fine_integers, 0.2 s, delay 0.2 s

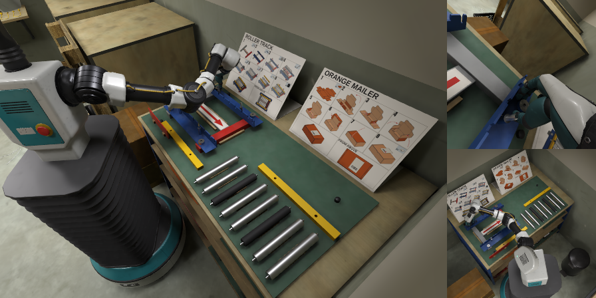R 468 -559 62, 1 0 -100, 73 68 1, 26, tips 15 28 124, 24 65 126, 7 72 127, -10 41 66, -21 39 60. Base. Camera -640 -604 757, 69 3 -73, -3 -100 -6
46764,-55853,6213,12484,28766,88,2569,1528,2802,12435,2365,6546,12562,736,7196,12703,-1018,4061,6604,-2129,3883,5991,0,0,0

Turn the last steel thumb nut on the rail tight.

48176,-57718,6099,12530,28770,12,1014,1509,2798,12431,2392,6470,12563,614,6134,12376,-1022,4064,6603,-2101,3883,6004,-5,-5,-6
